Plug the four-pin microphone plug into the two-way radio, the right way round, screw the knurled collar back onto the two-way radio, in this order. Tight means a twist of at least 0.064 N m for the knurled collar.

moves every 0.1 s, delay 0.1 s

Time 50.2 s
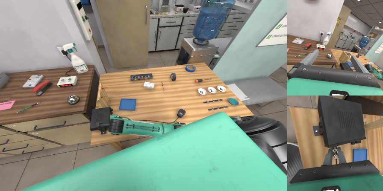C552 R447669316465585540485453587018e555649292 L331577254522507597595478480110e387629172 E480553

R500501497484500497500e483505481
R500501497483499497500
R500501498483499497500
R500500498483500497500
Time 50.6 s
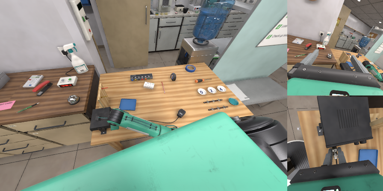C552 R447670316469593518483475595018e550651286 L330578254522507597595478480110e387629172 E480553

R500500498483500498500
R500500498485500498500
R500500498491500499500
hold
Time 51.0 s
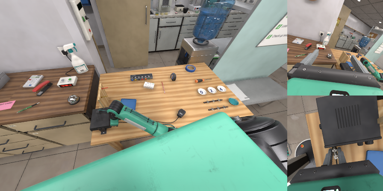C552 R447670315473596496482499598018e544650286 L331578254522507597595478480110e387629172 E480553

R500500499499500500500
hold
hold
R501499500
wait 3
